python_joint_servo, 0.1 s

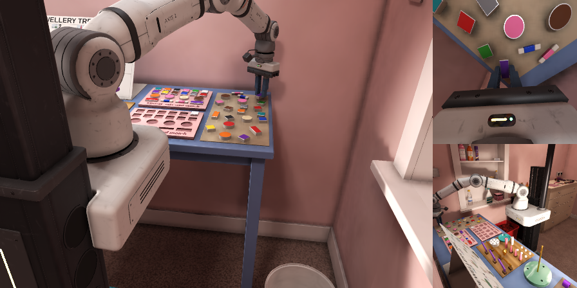R joints 23 70 48 0 63 10, 736 -283 810, -1 0 -100, 54 84 0, 19. Torso joints 499. Base. Camera -483 -346 1229, 87 16 -47, 20 -98 2
arm.servo_j([0.396, 1.219, 0.834, -0.003, 1.096, 0.179])
arm.gripper.move(0.019)
torso.move(0.499)
base.move(0.000, 0.000, 0.000)

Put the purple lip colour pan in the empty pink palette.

arm.servo_j([0.392, 1.119, 0.988, -0.002, 1.041, 0.239])
arm.gripper.move(0.013)
